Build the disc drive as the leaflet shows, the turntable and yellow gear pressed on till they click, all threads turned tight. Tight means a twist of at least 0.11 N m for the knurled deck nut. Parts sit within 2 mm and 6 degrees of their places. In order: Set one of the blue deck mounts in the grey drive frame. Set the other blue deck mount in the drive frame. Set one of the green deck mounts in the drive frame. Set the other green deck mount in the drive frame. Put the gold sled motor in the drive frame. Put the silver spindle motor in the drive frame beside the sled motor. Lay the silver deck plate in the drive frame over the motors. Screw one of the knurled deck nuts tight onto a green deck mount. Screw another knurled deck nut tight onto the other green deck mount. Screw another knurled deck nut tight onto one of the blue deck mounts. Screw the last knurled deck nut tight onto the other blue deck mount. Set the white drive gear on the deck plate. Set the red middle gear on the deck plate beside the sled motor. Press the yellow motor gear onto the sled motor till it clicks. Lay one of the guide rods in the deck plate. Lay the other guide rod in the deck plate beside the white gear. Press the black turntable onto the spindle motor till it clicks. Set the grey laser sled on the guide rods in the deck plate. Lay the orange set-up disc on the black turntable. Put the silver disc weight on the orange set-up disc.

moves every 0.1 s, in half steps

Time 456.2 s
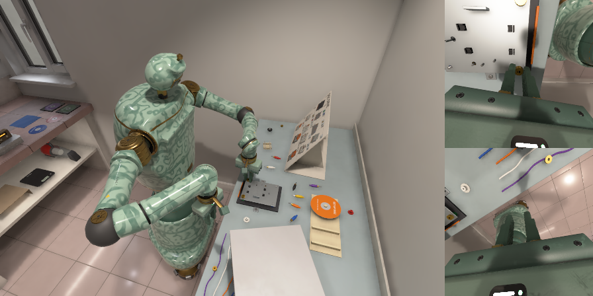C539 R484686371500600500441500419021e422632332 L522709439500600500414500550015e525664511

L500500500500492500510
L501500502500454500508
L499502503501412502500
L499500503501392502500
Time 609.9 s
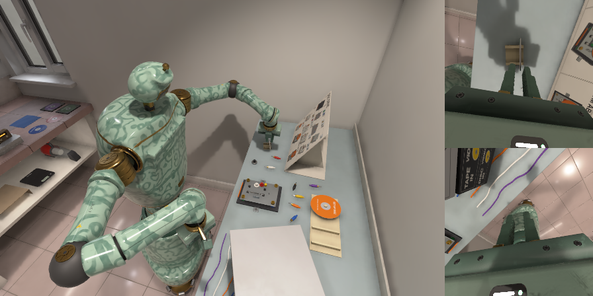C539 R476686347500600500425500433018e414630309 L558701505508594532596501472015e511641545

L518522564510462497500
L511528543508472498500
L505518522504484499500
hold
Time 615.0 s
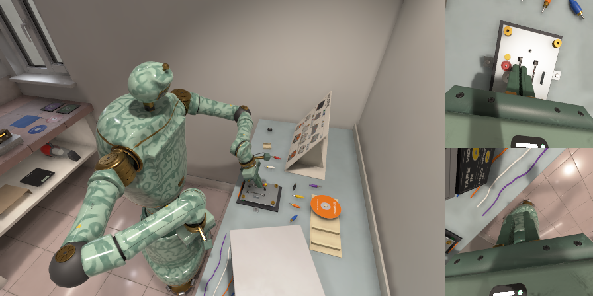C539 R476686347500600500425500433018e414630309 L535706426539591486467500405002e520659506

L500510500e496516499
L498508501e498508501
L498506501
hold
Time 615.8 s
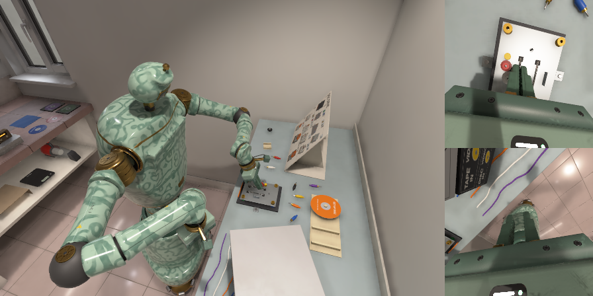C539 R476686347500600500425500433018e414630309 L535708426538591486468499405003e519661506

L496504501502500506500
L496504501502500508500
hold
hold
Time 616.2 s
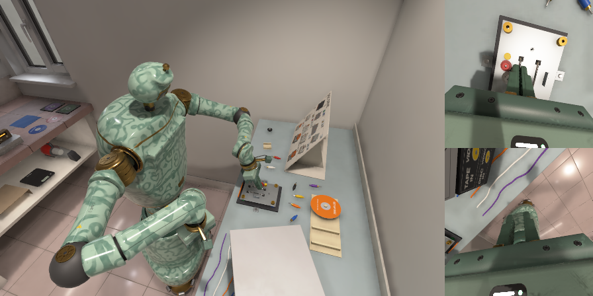C539 R476686347500600500425500433018e414630309 L535709426535593487468499405003e520661506

L498498501500500500500
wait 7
L498498501500500500510
L498498501500500500506
hold
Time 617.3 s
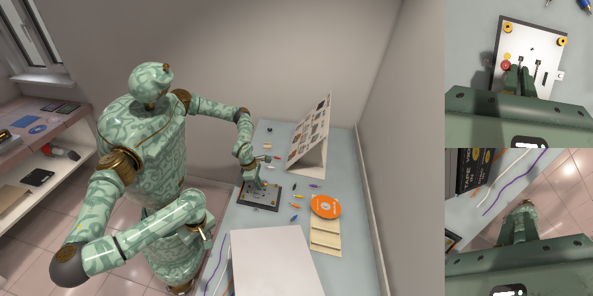C539 R476686347500600500425500433018e414630309 L535709426535593487468499405007e520661506

hold
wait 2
L498486501501500502500
L499474504
L505466522501494502500
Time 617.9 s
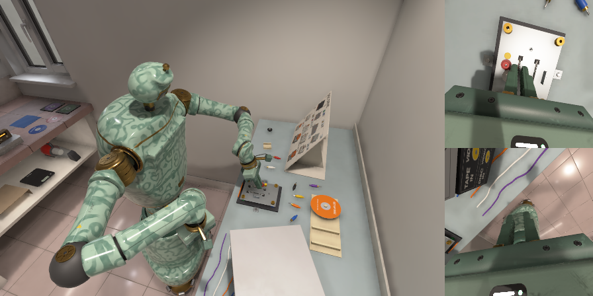C539 R476686347500600500425500433018e414630309 L535706427534593488468499405007e520659506

L509466543501488504500
L517474572502482508500
L524484597503476510539
L528492609501474510500
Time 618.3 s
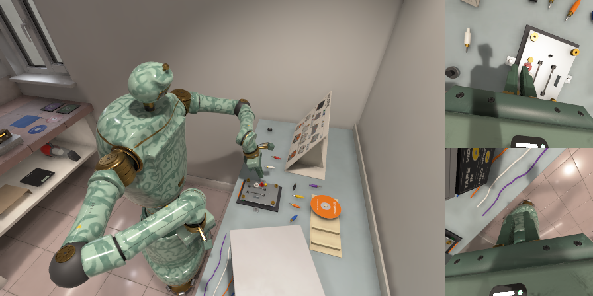C539 R476686347500600500425500433018e414630309 L539701441531595493480499402013e520654517

L529496611501474510500
L527500611501474510500
L527500611501474510500
L527500611501474510500
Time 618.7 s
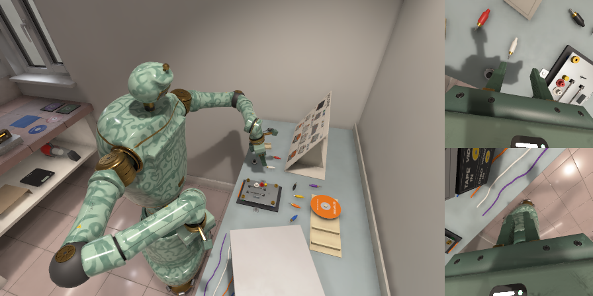C539 R476686347500600500425500433018e414630309 L545700464525597499499499400046e515650536

L528500609501474510500
L528498609501474510500
L526500609501474508500
L526500609499474509500
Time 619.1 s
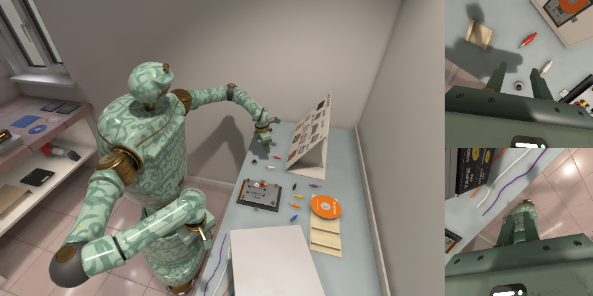C539 R476686347500600500425500433018e414630309 L550700484519598502516499401046e507647550

L526500609499474509500
L526498609499474509500
L526498607499474509500
L526500607497474509500
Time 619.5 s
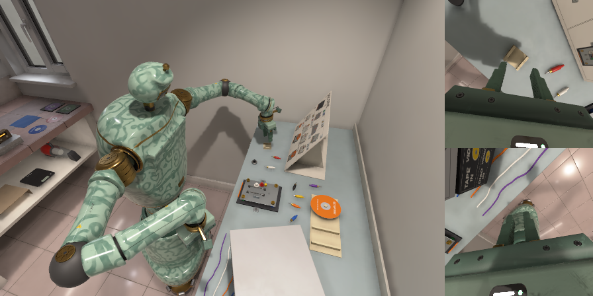C539 R476686347500600500425500433018e414630309 L557700510510599504537500407046e499644559

L527500607497474509500
L527500607496474508500
L525504605496474508500
L522512598496476508500
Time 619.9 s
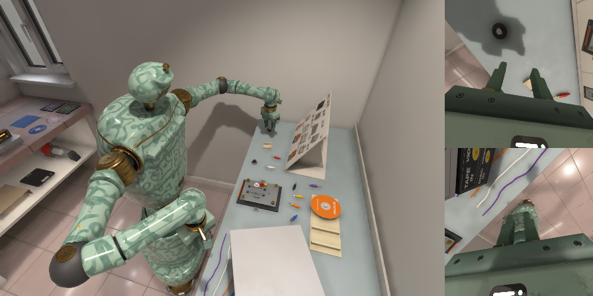C539 R476686347500600500425500433018e414630309 L563701532503600501554499416046e495643562

L521518586495478506500
L515526562497482505500
L511532541499486503500
L505522517
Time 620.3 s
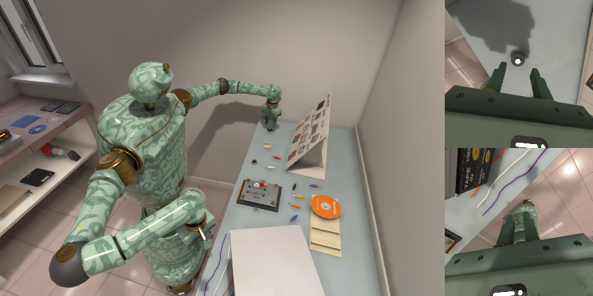C539 R476686347500600500425500433018e414630309 L566706547499600498565500424046e496645561

L501508504
hold
hold
L498516501
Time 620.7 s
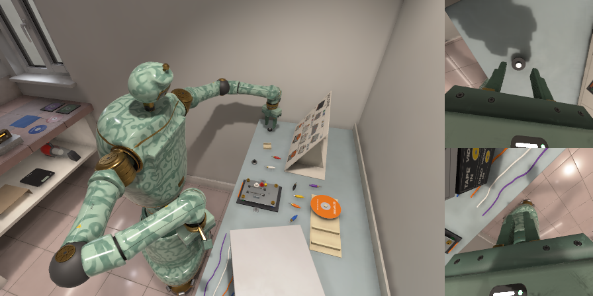C539 R476686347500600500425500433018e414630309 L567707547499600499566500425046e496645561

L498534501502500499500
L497538499
L500528500
L500514500
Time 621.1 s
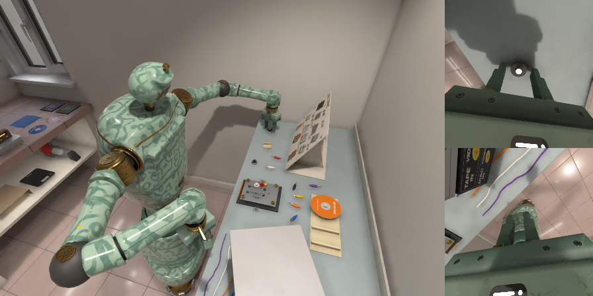C539 R476686347500600500425500433018e414630309 L566714547499600500566500425046e496647561

L498504501
hold
L500498500500500500472
hold
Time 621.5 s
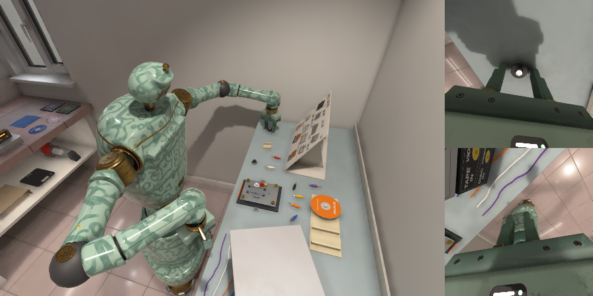C539 R476686347500600500425500433018e414630309 L566715547499600500566500425040e496647560

hold
hold
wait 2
L498488501
L497476499
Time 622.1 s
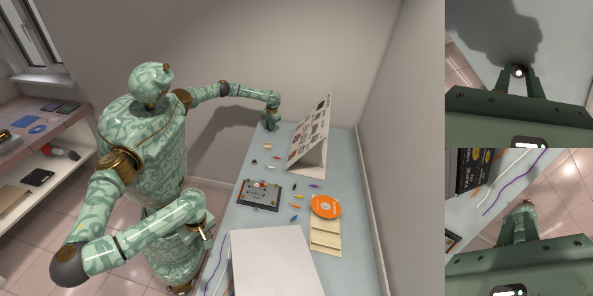C539 R476686347500600500425500433018e414630309 L566713547499600500566500425028e496647561

L499462496
L498452486
L492444461
L487444433500498500500
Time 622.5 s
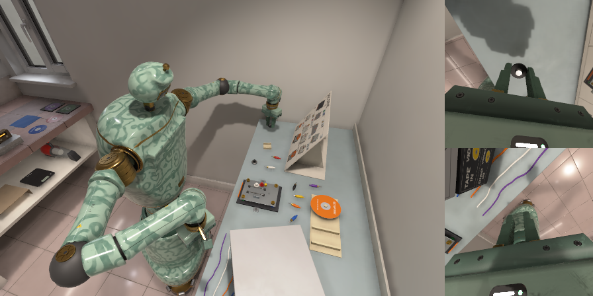C539 R476686347500600500425500433018e414630309 L565703541500600500566500425028e496644562

L484456409
L482474397
L483490392e524498478
L483496392e531498471
